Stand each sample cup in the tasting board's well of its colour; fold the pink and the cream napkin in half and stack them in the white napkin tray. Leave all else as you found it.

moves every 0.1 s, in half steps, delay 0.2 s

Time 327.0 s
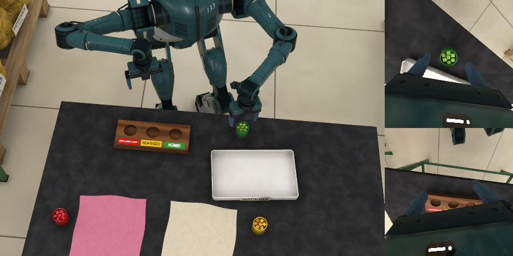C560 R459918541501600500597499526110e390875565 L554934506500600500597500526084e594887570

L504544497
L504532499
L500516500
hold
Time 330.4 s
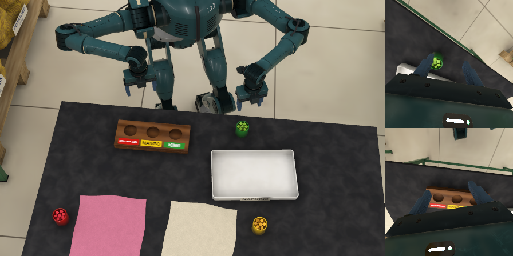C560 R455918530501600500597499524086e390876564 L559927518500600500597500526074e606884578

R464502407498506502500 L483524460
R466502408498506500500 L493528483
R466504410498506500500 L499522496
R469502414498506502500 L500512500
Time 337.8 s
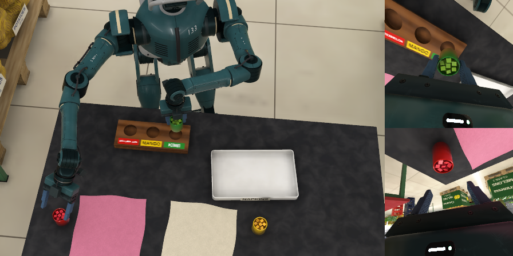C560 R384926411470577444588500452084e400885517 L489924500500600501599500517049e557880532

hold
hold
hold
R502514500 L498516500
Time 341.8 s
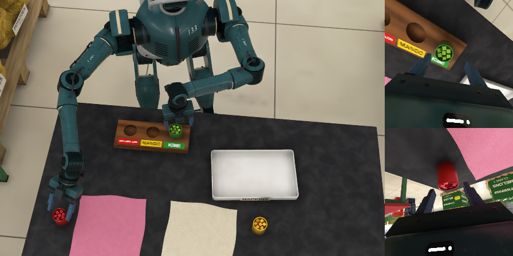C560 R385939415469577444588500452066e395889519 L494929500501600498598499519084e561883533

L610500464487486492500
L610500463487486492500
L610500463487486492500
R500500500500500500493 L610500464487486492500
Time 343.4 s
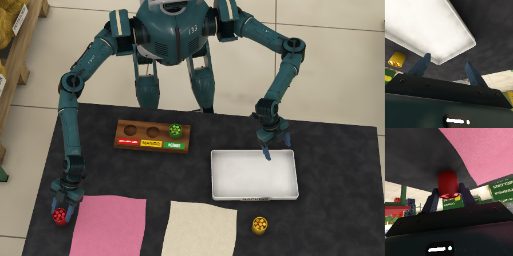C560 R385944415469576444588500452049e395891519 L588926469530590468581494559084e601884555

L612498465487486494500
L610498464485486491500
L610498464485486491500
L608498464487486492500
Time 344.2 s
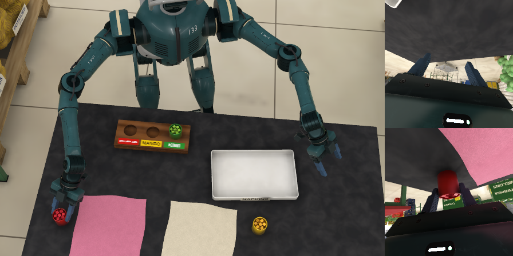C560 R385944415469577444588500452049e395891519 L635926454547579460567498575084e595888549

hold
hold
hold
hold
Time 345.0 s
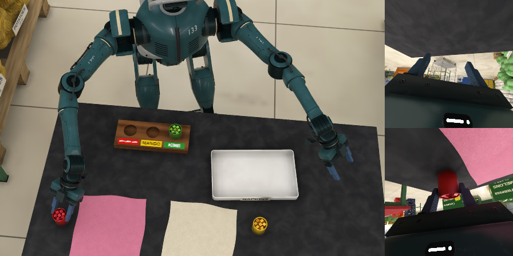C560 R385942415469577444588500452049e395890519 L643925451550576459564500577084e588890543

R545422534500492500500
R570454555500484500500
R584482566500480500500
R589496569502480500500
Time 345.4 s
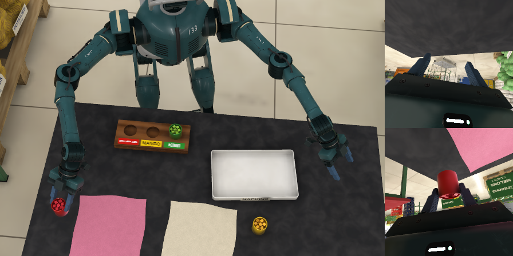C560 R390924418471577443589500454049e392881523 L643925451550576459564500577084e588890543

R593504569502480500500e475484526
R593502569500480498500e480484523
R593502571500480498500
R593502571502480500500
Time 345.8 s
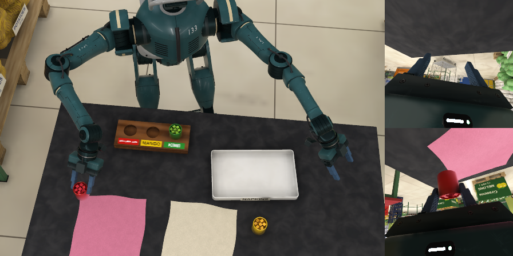C560 R409921432479576439595500468049e384877530 L643925451550576459564500577084e588890543

R593504571502480500500
R593504571502480498500
R595504572502480498500
R595502570500480500500e517480493
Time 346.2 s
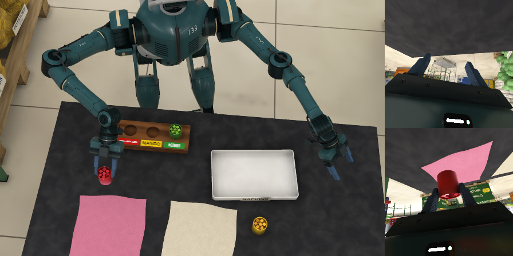C560 R428921447488576436598500482049e381875532 L643925451550576459564500577084e588890543

R595502570500480500500
R593502571502480498500
R591502571502480498500
R591502571500480500500
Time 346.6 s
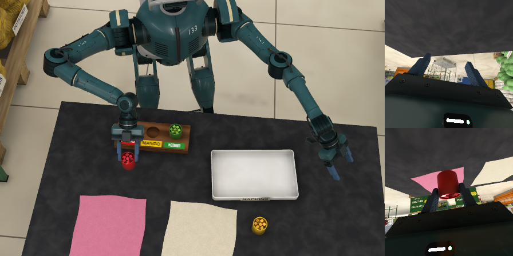C560 R449921461498576435600500497049e385871531 L643925451550576459564500577084e588890543

R593500571500480500500e549478478
R593500571502480500500e557476477
R591500571502480500500e560474480
R588502568500480500500
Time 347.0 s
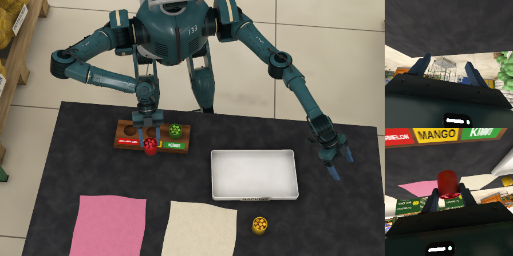C560 R468922476507576436599500511049e393868527 L643925451550576459564500577084e588890543

R570500555500484498500
R552500540500490498500
R527500521500494500500
hold
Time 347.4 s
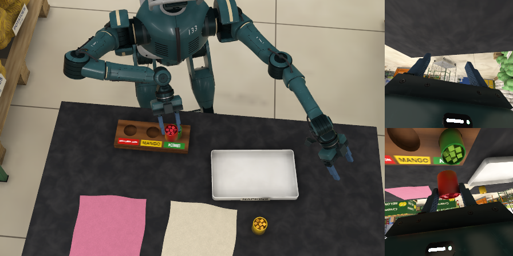C560 R486922490516576437597500524049e406863523 L643925451550576459564500577084e588890543

hold
hold
B500500499
B500500489
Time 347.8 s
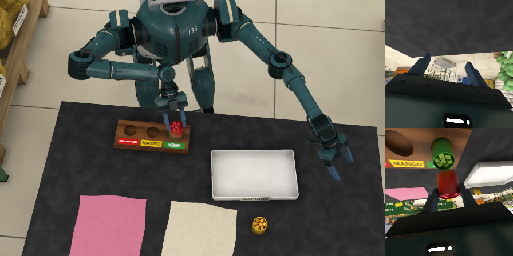C560 R490922492517576438596500527049e409863522 L643925451550576459564500577084e588890543

B500500472
B500500454
B499500445
B499500446
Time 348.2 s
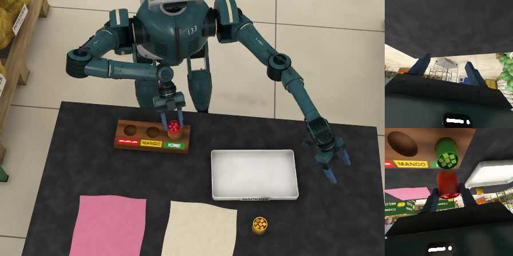C560 R486922492515576437597500523049e406863525 L637925445548576457567500575084e585890539

B500500456
B500501474
B500500487
B500500482
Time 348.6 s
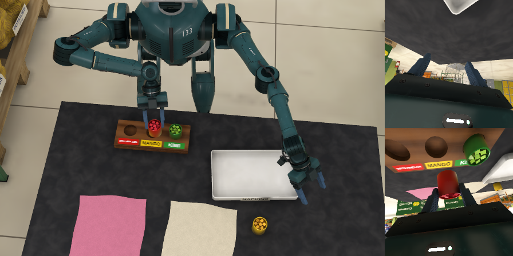C560 R468922494505576436600500508049e393863538 L610925424541576450577500564084e573890525

B500500464
B500500449
B500500444
B500500450
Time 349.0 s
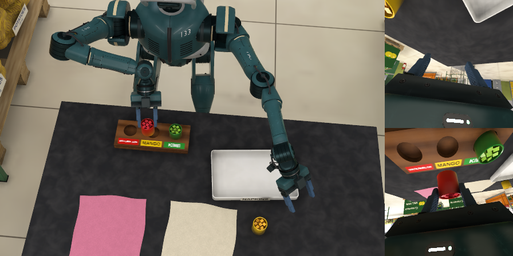C560 R460922495501576436600500501049e389863544 L598925416537576448581500558084e568890519

B500500465
B500500485
hold
hold
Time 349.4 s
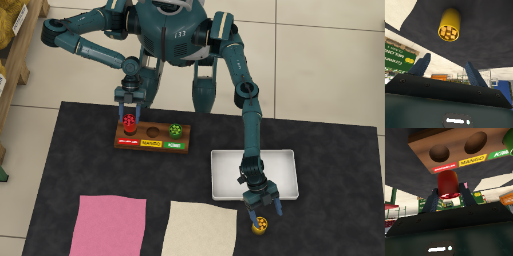C560 R444922500492576436599500487049e381863559 L569925402530576443589500546084e554890509

hold
hold
R501516504 L494512508500502500500
R500532508 L488526517
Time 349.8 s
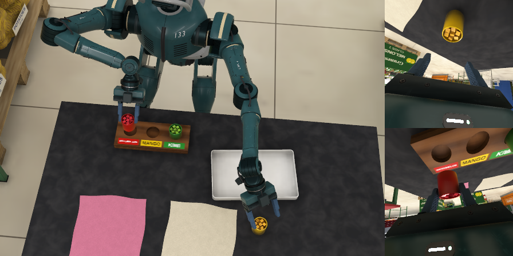C560 R444922500491576436599500487049e381863559 L568925402530576443589500546084e553890508

R501544512 L488530519500502500500
R501546512 L487524515500504500500
R500540510 L490514509
R502528508 L495508505
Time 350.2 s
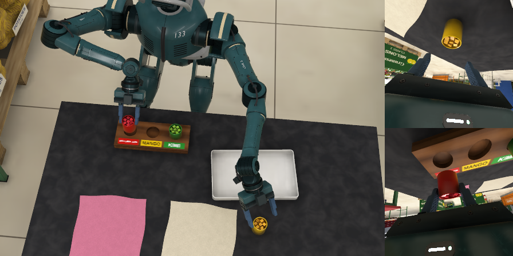C560 R444927502491576436599500487049e380865558 L566929405529576442590500545084e563891511

R501516504
R499508502 L500502502
hold
hold
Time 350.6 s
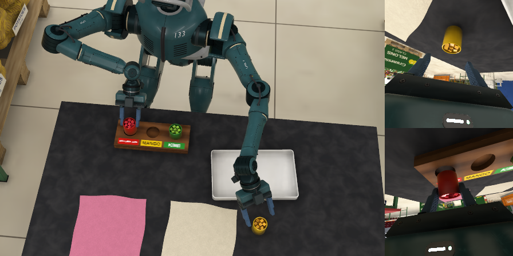C560 R444934503491576436599500487049e381869556 L565931406528576442590500543084e565892512

hold
R500502502
R499504504
R497508507
R499510504
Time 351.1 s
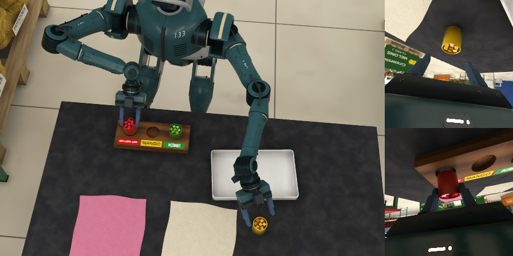C560 R444935503491576436599500487049e381869556 L565932406528576442590500543084e565892512

R500510500
R500510500
R500512500
R500512500
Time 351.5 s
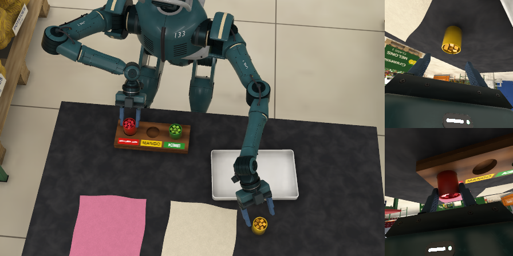C560 R443937504491576436599500487049e380870555 L565932406528576442590500543084e565892512

R500510500
R500510502
R500510502500500500519
R500508500
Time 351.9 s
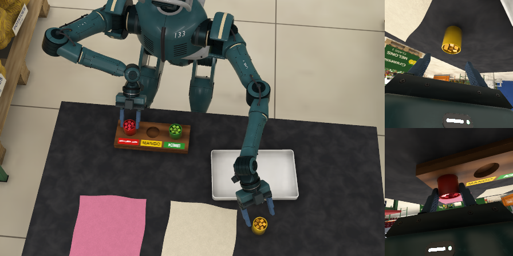C560 R443939504491576436599500487049e381871554 L565932406528576442590500543084e565892512

hold
hold
hold
hold
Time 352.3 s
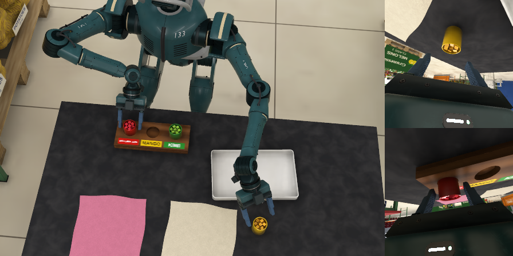C560 R443941504491576436599500487068e381872554 L565932406528576442590500543084e565892512

R500472500 L502516500
R498444500501502498480 L502534500500500500482
R488430503501508494500e483462535 L504546499
R477434505499518486500 L501548498
R469454509498532474500 L502544500
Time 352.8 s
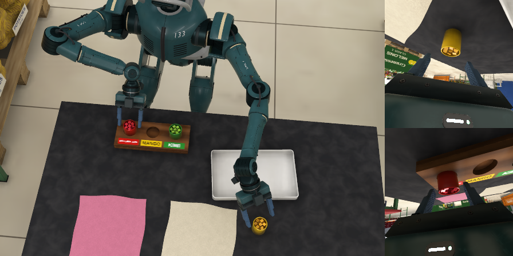C560 R443935504491577436599500486068e380869556 L565935406528576442590500543079e566893512

R466478512500544465500 L502534500500500500477
R462492513499550461500 L502518500
R458498514499550461500
R456498514499550461500 L500500500
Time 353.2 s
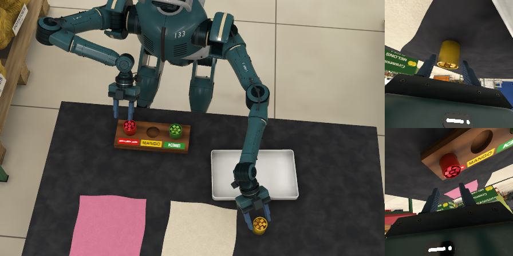C560 R437925506491578437592482465048e373867564 L565944406528576442590500543057e566898511

R456498514499550461500e464516541
R456498514497550462500 L500500500500500500493
R458498514498548464500 L500500500500500500504
R458498514499548461500
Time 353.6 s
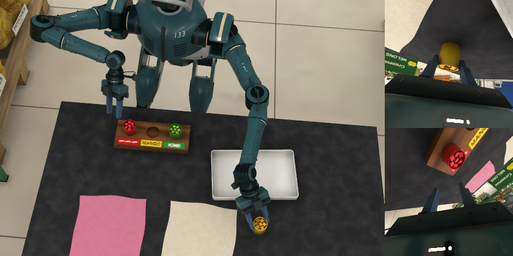C560 R428924510492579440565458436048e365872572 L565945406528576442590500543049e565898511

R458498514499550461500
R456498514499550461500
R456498514499550461500
R458498514499550461500
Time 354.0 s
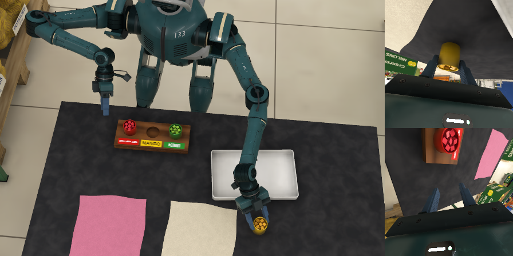C560 R419924513493580441524444421048e358877581 L565945406528576442590500543049e565898511

R458498514499550461500
R456498514497550462500e484516555
R458498514498548464500e486518553
R458496514499548461500e488524552
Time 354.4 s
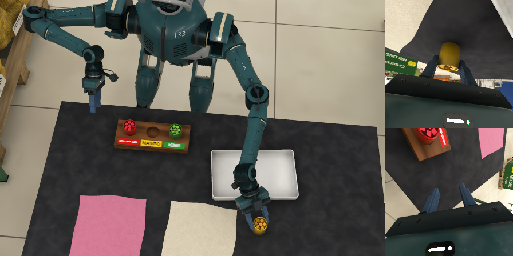C560 R410924516495581442477443421048e353883592 L565945406528576442590500543049e565898511

R456496514499550461500e490524552
R458496514499550461500
R458498514499548461500
R456498514499548461500
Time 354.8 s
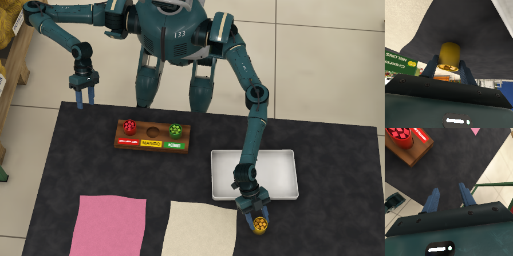C560 R401923519498581442436455438048e351887604 L565945406528576442590500543049e565898511

R456498512498550464500
R458496512498550464500
R460496513500546463500
R468498512499538469500
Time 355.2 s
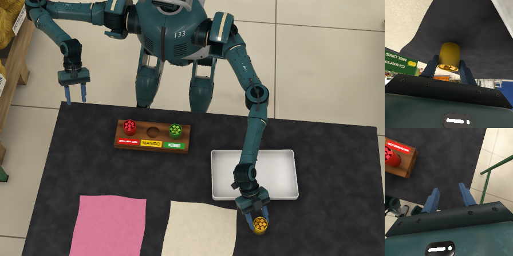C560 R392923523500581441408477468048e350892614 L565945406528576442590500543049e565898511

R475498508499528478500
R486498503500514490500
hold
hold
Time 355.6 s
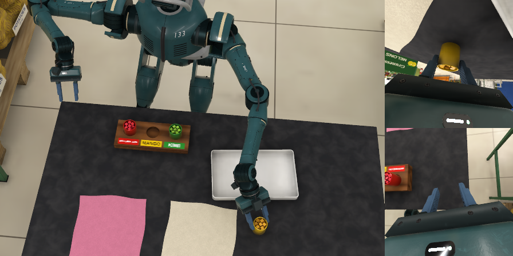C560 R385922525502580440400499496048e350895622 L565945406528576442590500543049e565898511

R500502500500500500500
hold
L500486500
L500458500
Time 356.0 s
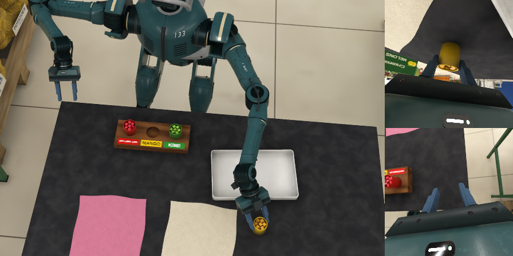C560 R384922525502580440400500498048e350896622 L565945406528576442590500543049e565898511

L497426503
L492402508
L476406522500504500500
L449430547500514500500
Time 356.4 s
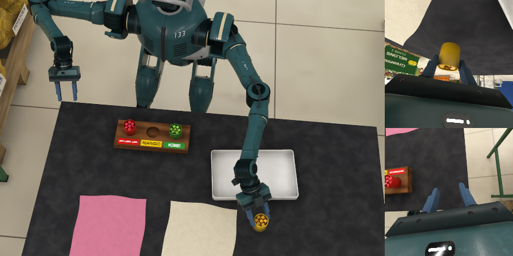C560 R384922525502580440400500498048e350896622 L565934406528577442590500543049e566894512

L431462565500520500500
L421486574500520500500
L417498577500520500500
L416502579502522500500
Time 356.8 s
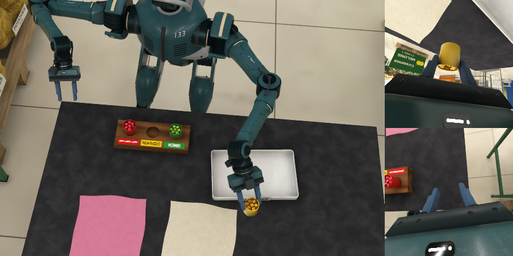C560 R384922525502580440400500498048e350896622 L554921417522576439594500534049e574887516

L416502579502522501500
L413502578500520500500
L412502578500522500500
L414502580502522500500
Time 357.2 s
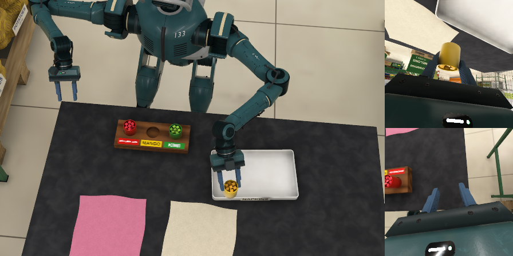C560 R384922525502580440400500498048e350896622 L536921433512576437598500519049e582886521

L416502579502522501500
L413502578500522502500
L414502580500520500500e484488492
L414500580500520500500e479486489
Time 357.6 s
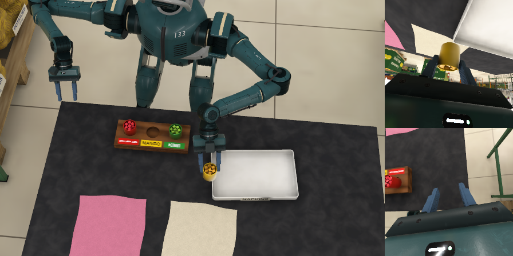C560 R384922525502580440400500498048e350896622 L518921450502577436600500503049e583886522

L414500580500522500500e470486485
L415500577500522500500
L415500577500522500500
L416500579502520500500
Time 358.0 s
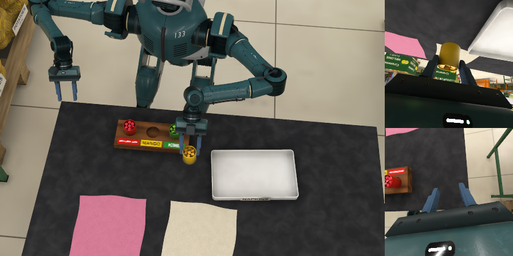C560 R384922525502580440400500498048e350896622 L500921468492576436599500488049e579883520

L416500579500520500500
L416500579500522500500
L418504579500522500500
L419510576500522502500
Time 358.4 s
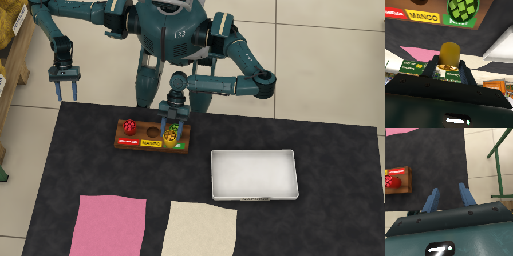C560 R384922525502580440400500498048e350896622 L482921485483576438596500473049e569881515

L431526563500520502500
L453546544500512500500
L475556524
L490552509
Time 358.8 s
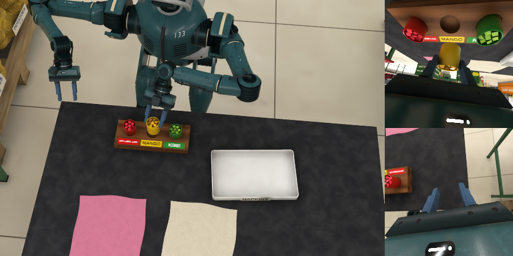C560 R384922525502580440400500498048e350896622 L467925499474576441591500459049e555880511

L499536502
L500520500
L500508500
hold
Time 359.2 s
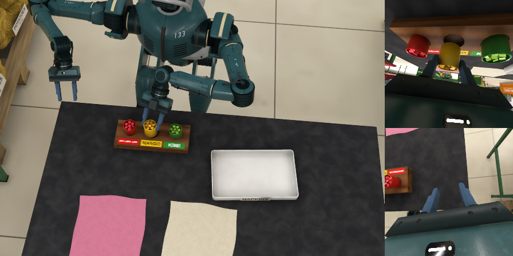C560 R384922525502580440400500498048e350896622 L465935502473576441591500459049e550885509

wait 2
L502500501
L505502505
L508502508
L508504508
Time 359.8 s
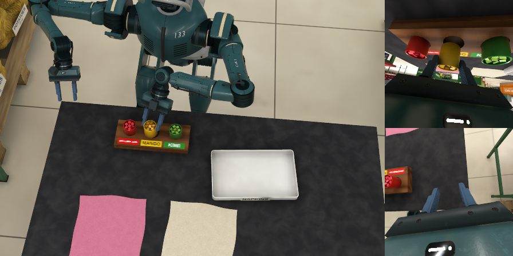C560 R384922525502580440400500498048e350896622 L465936502473576441591500459049e550885509

L508504506
L505508503
L500510502
L498512500
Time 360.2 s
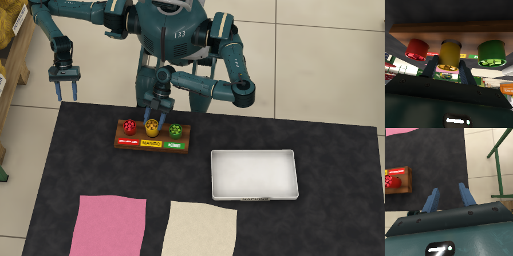C560 R384922525502580440400500498048e350896622 L466936503473576441591500459049e551886509

L500510500
L500510500
L500512500
L500512500
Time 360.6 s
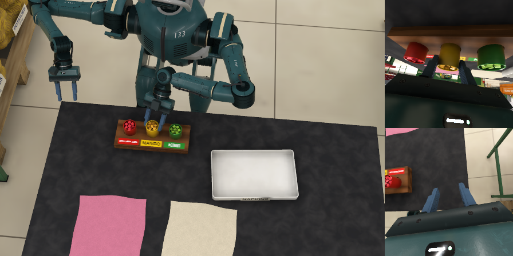C560 R384922525502580440400500498048e350896622 L467939503473576441591500459049e551887508

L500510500500502500519
L500506500
L500504500500500500500
hold
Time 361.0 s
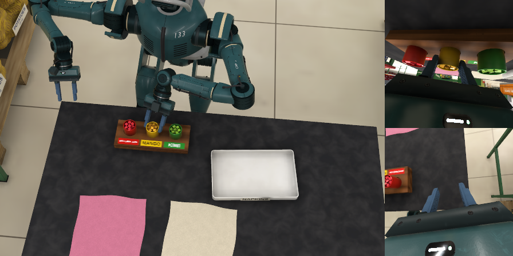C560 R384922525502580440400500498048e350896622 L466941503473576441591500458054e551888508

L500500500
hold
hold
R509504475 L500472500
R516508447500498500500 L500444498500498502480e506462507
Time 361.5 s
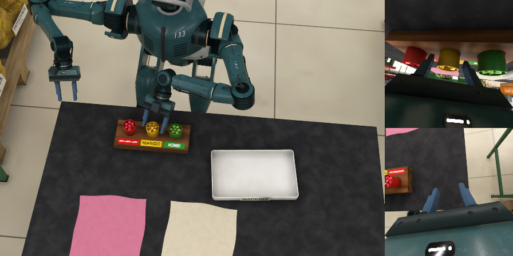C560 R384922525502580440400500498048e350896622 L466942503473576442591500458068e551889508

R523512423500496500500 L499430486504492507500
R526514410500496500500e503462409 L496436474505482513500
R528516401500494500500e510466401 L494458464509468522500
R529514397e518470399 L493482461514456532500
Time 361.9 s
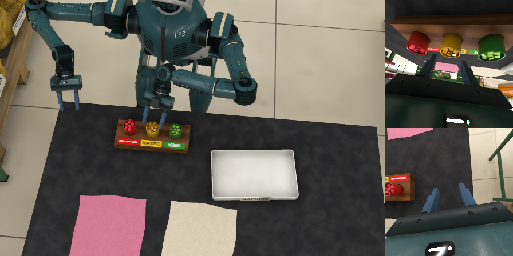C560 R387924513503580440400501496048e350892612 L466930501473576442592504462052e552883509

R530516399498496500500e524482400 L493496454515452538500
R530514399498494500500e529486405 L492500450513450538500
R530514399498494500500 L492502448513450538500
R530514399498496500500 L492502448513452536500
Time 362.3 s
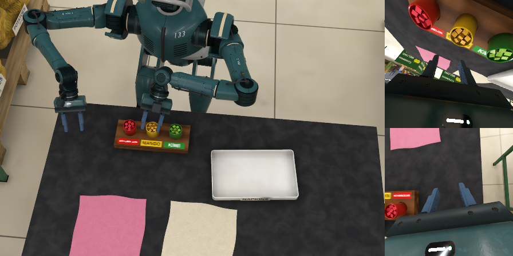C560 R393927491505580440400500493048e353886591 L465926492474576441596528494048e553884509

R530514399498496500500 L492502448513452536500
R529514397498496500500 L492502450513452538500
R528514399498496500500 L493502450513452538500
R530514399498494500500 L492502450513452536500
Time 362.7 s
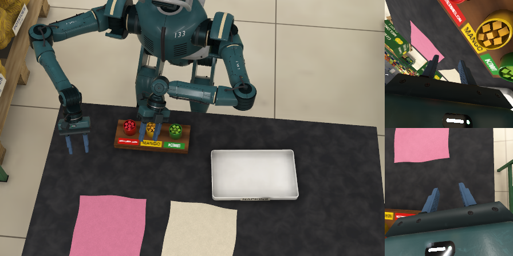C560 R399930470507580441401500489048e362885571 L463927481476576439580551532048e552890508

R530514399498494500500 L493502450515452536500
R530512399498496500500 L492500448515452536500
R525512406498496500500 L493502450512452534500
R523512414 L492502457510456533500
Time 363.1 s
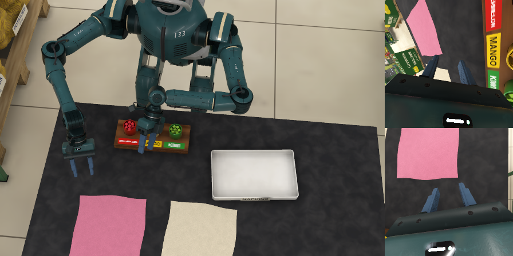C560 R405934448509580441401500485048e376889553 L461927471477576439547563561048e549895507

R516520439498498500500 L492502457512456534500
R509530469 L493500452513454536500
R499526488 L491502451513452536500
R499516494 L492502448513450536500
